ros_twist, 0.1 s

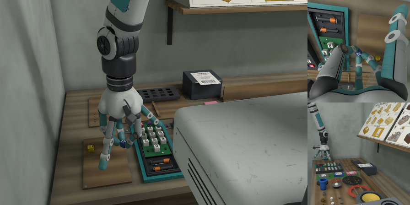R 449 246 882, 1 0 -100, 77 63 1, 14, tips 0 -15 147, 105 -34 137, 8 12 147, -9 13 146, -106 -34 135. Base. Camera -133 320 1289, 86 -23 -46, -25 -97 0

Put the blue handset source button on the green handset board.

twist: {linear: {x: 0.077, y: -0.062, z: 0.006}, angular: {x: 0.09, y: -0.03, z: 1.65}}
gripper: {position: 0.000}
thumb: {thumb_x: 0.000, thumb_y: 0.000, thumb_z: 0.000}
index: {index_x: 0.000, index_y: 0.000, index_z: 0.000}
middle: {middle_x: 0.000, middle_y: 0.000, middle_z: 0.000}
ring: {ring_x: 0.000, ring_y: 0.000, ring_z: 0.000}
little: {little_x: 0.000, little_y: 0.000, little_z: 0.000}
cmd_vel: {linear: {x: 0.000, y: 0.000}, angular: {z: 0.00}}
